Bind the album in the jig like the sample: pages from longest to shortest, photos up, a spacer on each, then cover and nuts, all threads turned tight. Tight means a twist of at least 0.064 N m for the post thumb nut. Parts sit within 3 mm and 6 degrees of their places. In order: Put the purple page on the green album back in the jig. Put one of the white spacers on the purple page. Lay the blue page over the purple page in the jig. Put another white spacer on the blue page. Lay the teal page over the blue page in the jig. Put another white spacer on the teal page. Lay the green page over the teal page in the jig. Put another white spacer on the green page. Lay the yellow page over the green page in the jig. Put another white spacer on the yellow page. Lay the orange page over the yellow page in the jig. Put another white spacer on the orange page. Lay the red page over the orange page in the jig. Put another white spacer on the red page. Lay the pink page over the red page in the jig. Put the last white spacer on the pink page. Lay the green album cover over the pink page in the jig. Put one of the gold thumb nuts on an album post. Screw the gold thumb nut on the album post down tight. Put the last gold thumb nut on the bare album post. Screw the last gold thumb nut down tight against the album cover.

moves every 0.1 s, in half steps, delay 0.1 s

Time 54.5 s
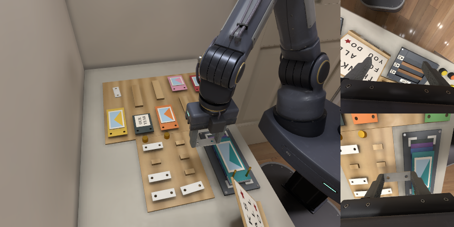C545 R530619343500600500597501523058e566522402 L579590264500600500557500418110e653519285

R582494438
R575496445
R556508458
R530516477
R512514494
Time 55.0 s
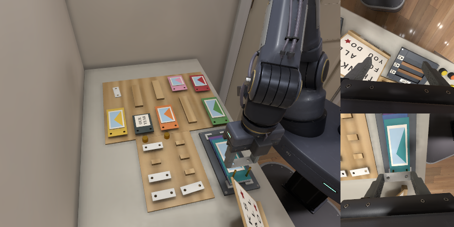C545 R549618328500600500597501524058e568521394 L579590264500600500557500418110e653519285

hold
R502500501500500500500
hold
hold
R501500503
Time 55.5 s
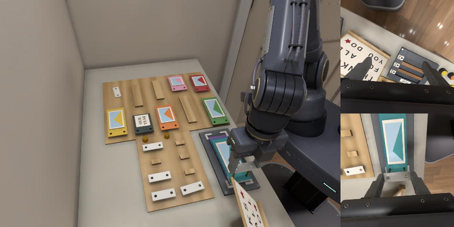C545 R551620327500600500597500524058e567522393 L579590264500600500557500418110e653519285

R501504503
R501508503
R502510501
R502512501
R502512501
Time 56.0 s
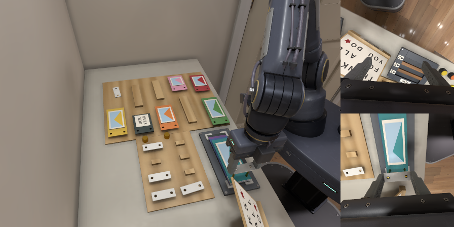C545 R550622327500600500597500524058e567522392 L579590264500600500557500418110e653519285

R502512501
R502510501
R502510501
R500510500
R500510500
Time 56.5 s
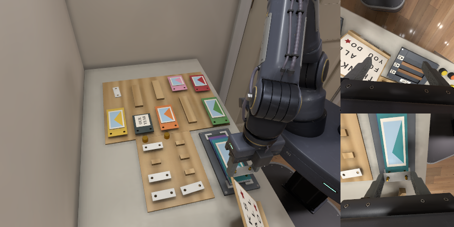C545 R551625327500600500597500524058e566523391 L579590264500600500557500418110e653519285

R502510501
R502512501
R502512501
R501510503
R501510503
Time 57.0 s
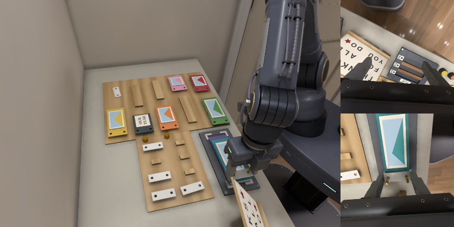C545 R550628327500600500597500524058e565524389 L579590264500600500557500418110e653519285

R502510501
R502512501
R502508501
hold
hold
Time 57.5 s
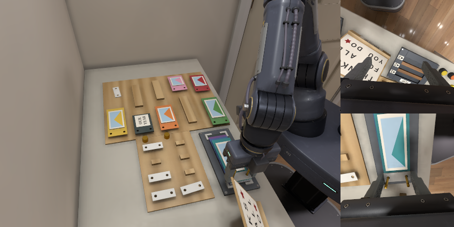C545 R550631327500600500597500524058e564524388 L579590264500600500557500418110e653519285

hold
R502500501500500500511
hold
hold
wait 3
R501488503
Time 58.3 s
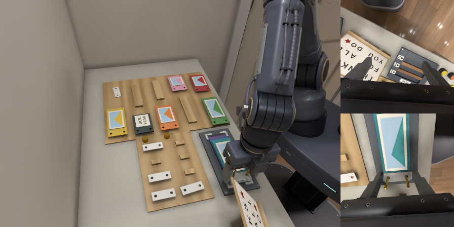C545 R551631327500600500597500524069e564524388 L579590264500600500557500418110e653519285

R501468503
R499452519
R497442547
R494456579
R494480600500502500500
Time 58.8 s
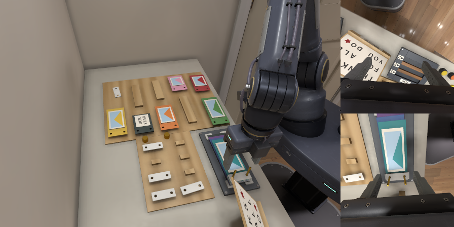C545 R550622333500600500597500524069e567521395 L579590264500600500557500418110e653519285

R493502615
R491508618
R490508620
R492508621500502500500
R491510618
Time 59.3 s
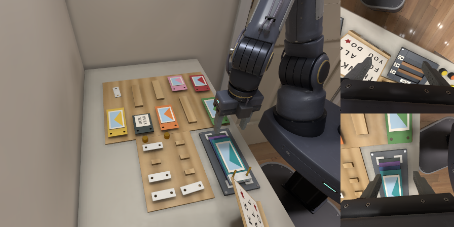C545 R547622362500600499597500523069e579518415 L579590264500600500557500418110e653519285

R492514616
R495522591
R497534554
R500530522503502499500
R500518507
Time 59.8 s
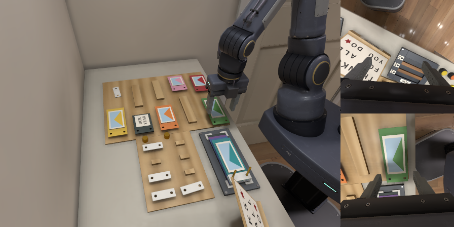C545 R546628384500600499598500522069e589517424 L579590264500600500557500418110e653519285

hold
hold
hold
R500508500
R498516499
R500522500
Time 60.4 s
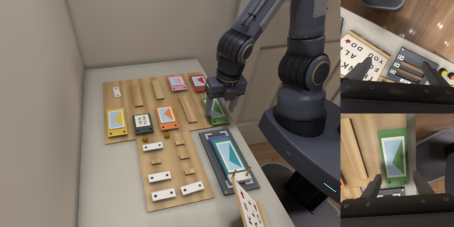C545 R545630385500600500598500521069e587517423 L579590264500600500557500418110e653519285

R500518500
R502512501
R502506501
R502502501
hold
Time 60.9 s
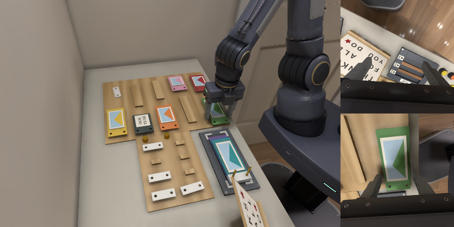C545 R545634385500600500598499521069e583517421 L579590264500600500557500418110e653519285

hold
R502498501499500502485
hold
hold
hold
hold
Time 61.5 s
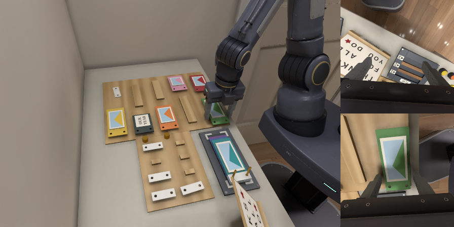C545 R545634385500600500598500521066e584517421 L579590264500600500557500418110e653519285

hold
R500496500
R501482498500500500495
R502464497
R505442482
R505430462
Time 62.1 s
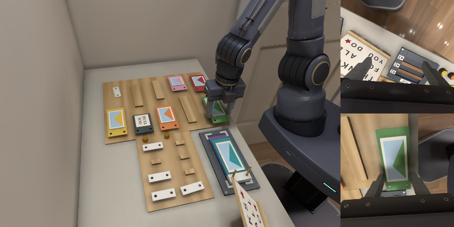C545 R545631384500600500598500521057e586517422 L579590264500600500557500418110e653519285

R506444431500498500500
R508468408
R509484392
R509490389
R512494389500498500500
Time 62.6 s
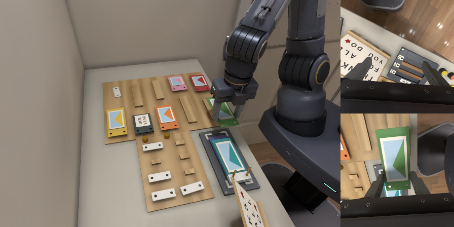C545 R546619366500600500598500522057e584517419 L579590264500600500557500418110e653519285

R510494390
R511492393
R509494399497498501500
R507506427
R503518461
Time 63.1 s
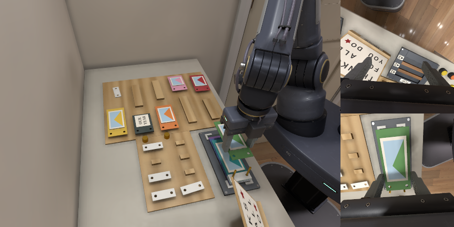C545 R549618338500600500597500523057e571520402 L579590264500600500557500418110e653519285

R502514487
R502504497500500500500
R502500501
hold
hold
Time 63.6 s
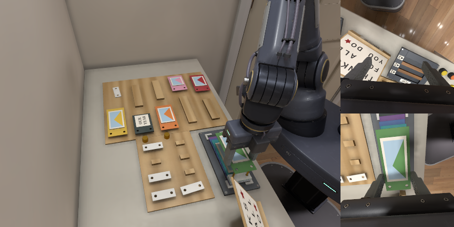C545 R549621333500600500597500523057e568521397 L579590264500600500557500418110e653519285

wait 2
R501500503
R501504503
R501508503500502500500
R502510501
R502510501
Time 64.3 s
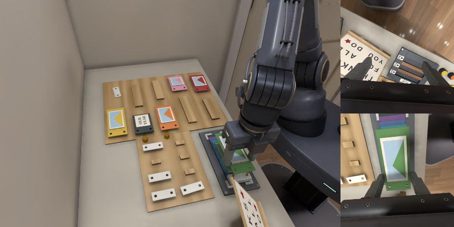C545 R549622333500600500597500523057e567521397 L579590264500600500557500418110e653519285

R502510501
R502510501
R502510501
R502512501
R502512501
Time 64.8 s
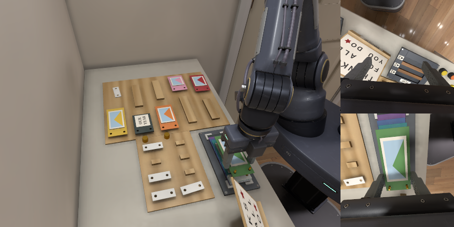C545 R549625333500600500597500522057e566522395 L579590264500600500557500418110e653519285

R502512501
R502510501
R502510501
R502510501
R501510503
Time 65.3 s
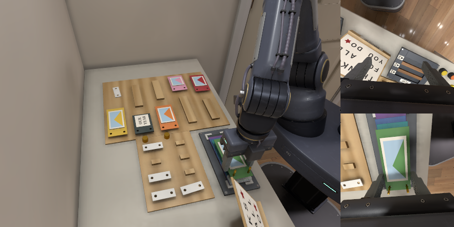C545 R549628333500600500597500523057e565523394 L579590264500600500557500418110e653519285

R499510502
R500510500
R502508501
hold
hold
